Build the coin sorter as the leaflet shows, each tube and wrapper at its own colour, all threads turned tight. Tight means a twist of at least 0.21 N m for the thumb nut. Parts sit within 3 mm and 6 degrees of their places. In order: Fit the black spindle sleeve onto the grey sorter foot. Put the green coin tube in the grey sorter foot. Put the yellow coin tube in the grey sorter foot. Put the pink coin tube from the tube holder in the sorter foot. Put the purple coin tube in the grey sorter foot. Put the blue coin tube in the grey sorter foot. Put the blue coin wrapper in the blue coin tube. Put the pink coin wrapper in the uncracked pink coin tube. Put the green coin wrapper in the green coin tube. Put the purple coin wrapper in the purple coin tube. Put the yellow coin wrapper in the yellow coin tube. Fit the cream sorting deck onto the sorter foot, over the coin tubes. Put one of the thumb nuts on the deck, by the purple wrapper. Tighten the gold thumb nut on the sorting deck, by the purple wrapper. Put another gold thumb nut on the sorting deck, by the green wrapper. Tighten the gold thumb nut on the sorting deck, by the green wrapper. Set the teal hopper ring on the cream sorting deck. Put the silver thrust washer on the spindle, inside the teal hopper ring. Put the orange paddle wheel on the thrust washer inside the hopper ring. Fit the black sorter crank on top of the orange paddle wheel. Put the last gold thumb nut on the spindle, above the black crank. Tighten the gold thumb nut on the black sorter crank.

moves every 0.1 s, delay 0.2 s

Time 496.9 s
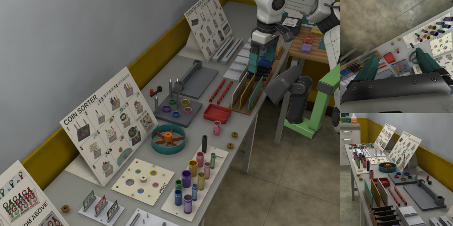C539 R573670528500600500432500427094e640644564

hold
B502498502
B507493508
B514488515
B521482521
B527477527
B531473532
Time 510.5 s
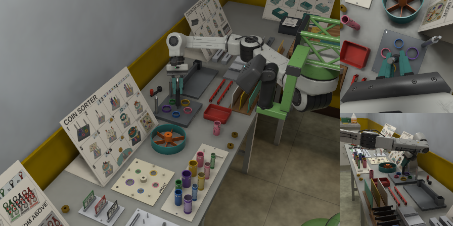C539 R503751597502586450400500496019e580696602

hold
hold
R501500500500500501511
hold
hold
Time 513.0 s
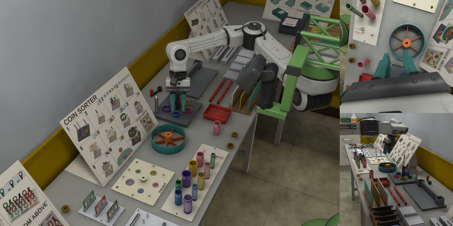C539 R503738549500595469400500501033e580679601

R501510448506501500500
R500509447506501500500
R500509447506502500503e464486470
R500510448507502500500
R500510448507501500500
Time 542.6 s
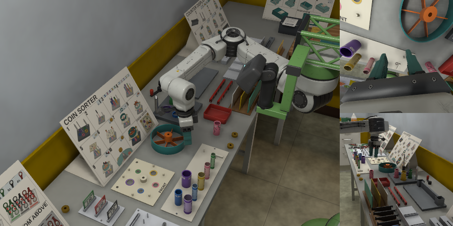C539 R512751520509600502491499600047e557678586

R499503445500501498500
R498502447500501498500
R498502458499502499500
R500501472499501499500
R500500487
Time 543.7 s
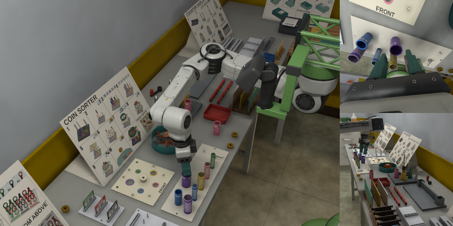C539 R511753486514599501495499600047e535681559

R501521500
R500519500
R500514500
R500507501
hold
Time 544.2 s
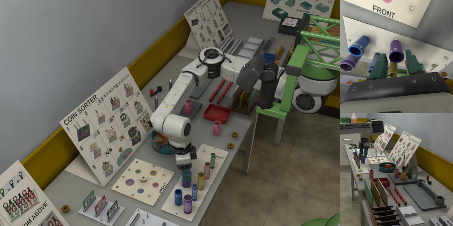C539 R511762485514599501495500600047e534686559

hold
R500500500500500500481
hold
hold
hold
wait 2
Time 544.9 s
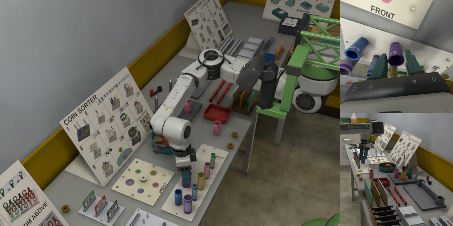C539 R511764486514599501495500600041e534687559

hold
hold
R500491500500500500490
R500481501
R499468504
R499460509
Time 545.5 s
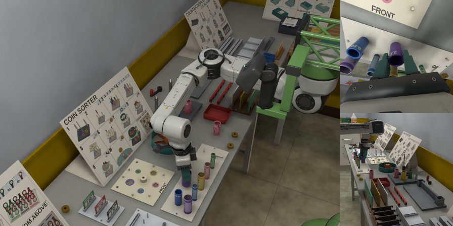C539 R511761486514599501495500600035e534687559

R497461519
R495468530e515486521
R493478540
R491486546
R490492550
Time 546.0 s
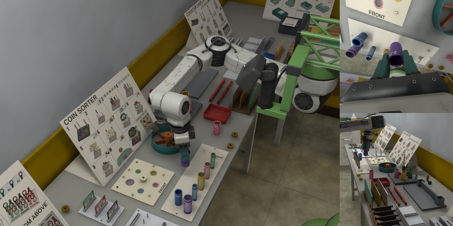C539 R509743496514599501495500600035e539677566

R490495552
R491496552
R491496552
R490496552
R490496552
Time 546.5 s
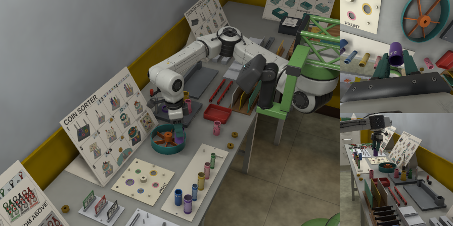C539 R504739523514599501495500600035e552675581

R490495551
R491495551
R491496552
R490496552
R490495551
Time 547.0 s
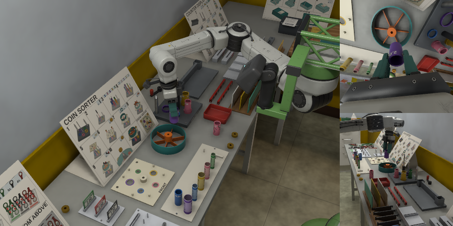C539 R499737551514599501495500600035e562674589

R491495551
R491497552
R491499551
R491508546
R492518540
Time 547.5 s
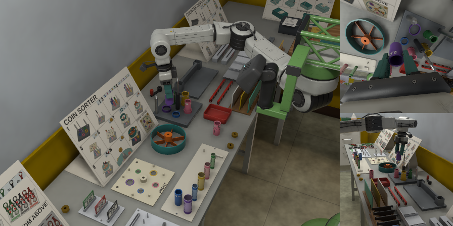C539 R494735579514599501495500600035e567675593

R494531529
R496538519
R498534509
R499523503
R500512500
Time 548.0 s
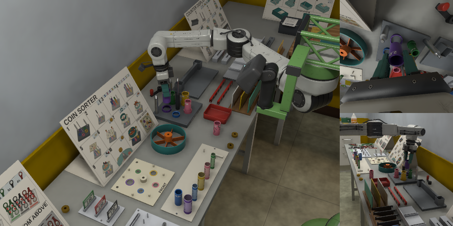C539 R491749596515599501495500600035e564683593

hold
hold
hold
R500503500
R500507500
R500510500
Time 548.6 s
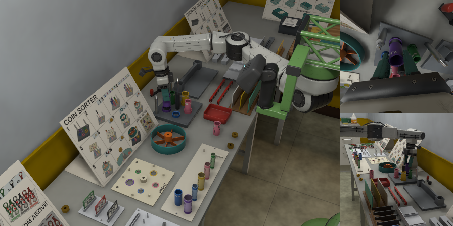C539 R490754596514599501495499600035e564686593

R500510499
R500511499
R500510500
hold
R500501500
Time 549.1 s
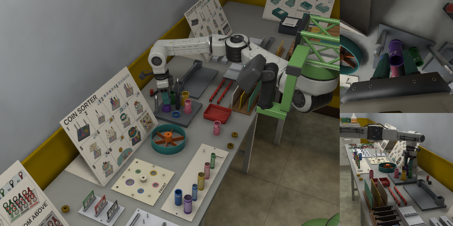C539 R490759596514599501495500600035e564689593

hold
hold
R500500500500500500511
hold
hold
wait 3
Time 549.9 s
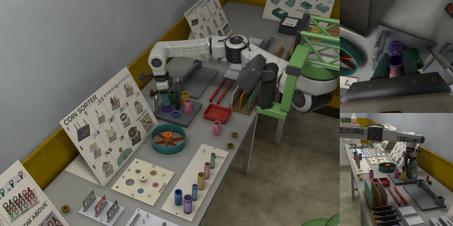C539 R490760596514599501495500600039e564690592

R500495500
R500486500
R501476495500501500500
R502467487500503501500
R503471475500507501500
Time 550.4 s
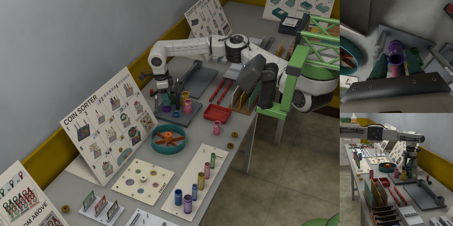C539 R490758596514599501495500600046e564689593

R504484461500510501500
R505497451500512501500
R505501447500513501500
R505502447500514501497
R505502447499514502497
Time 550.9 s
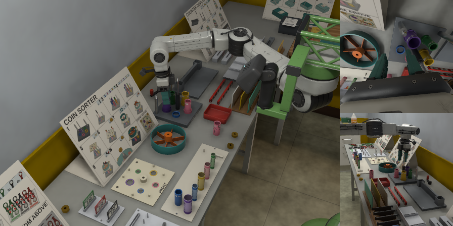C539 R492747580512599500509499600046e566682593

R505502447499514502500
R505502447500513501500
R505502447501513501500
R506502448500514502500
R505502448500514502500
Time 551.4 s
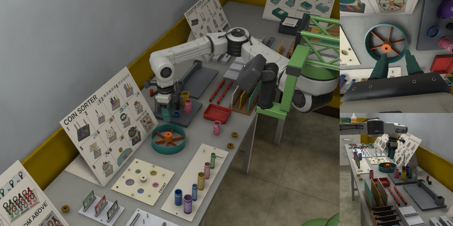C539 R494749552509600497533500594043e562681591

R505502448500513501500
R505502447501513501500
R505502448501514501500e478501478
R505502447501514501497
R505502448500513501500
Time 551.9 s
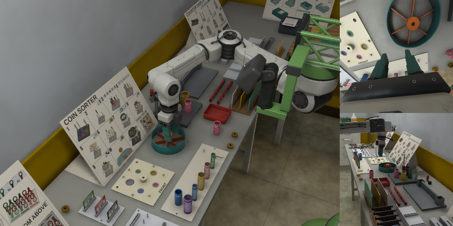C539 R497750523505600497556499583043e552679582

R506501448501513502500
R506502448501514502500
R505502447501514501500
R505502448501513501500
R505502448501513501500
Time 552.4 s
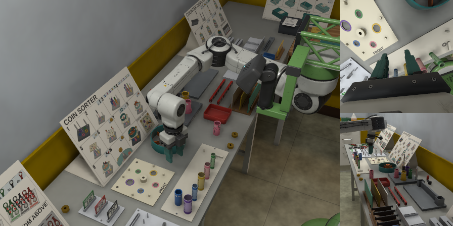C539 R500751495502600498575500566040e540679566

R505502450501513501500
R504501458501511501500
R503501470500508501500
R502500483
R501500493500502500500
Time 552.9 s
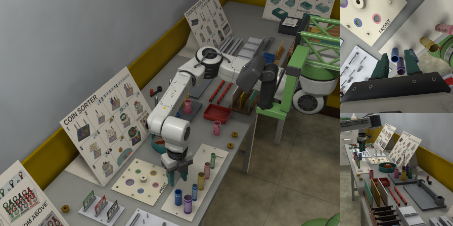C539 R502753469501600500588499547040e529678545

hold
hold
hold
R501505500
R501511500
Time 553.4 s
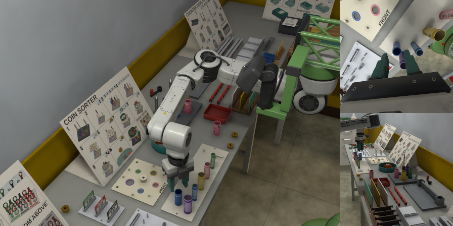C539 R502753464500600500591500542040e528678541

R501518500500499500500
R501522500
R501519500
R500513500
R500507500
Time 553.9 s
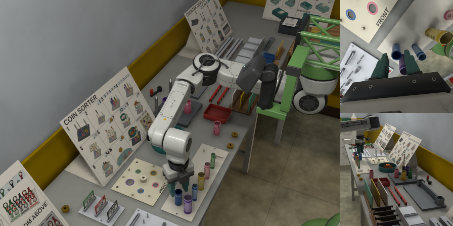C539 R503760464500600500590500543040e527682540

hold
hold
R500500501500500500478
hold
R500500500
hold
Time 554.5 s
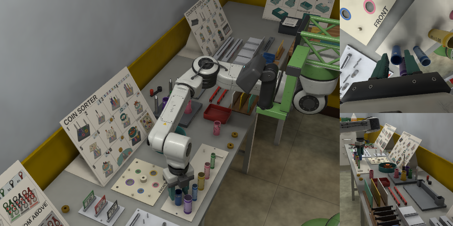C539 R503764464500600500590500543040e527684540

hold
hold
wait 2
R500490500500500500490
R500479500
R500465503
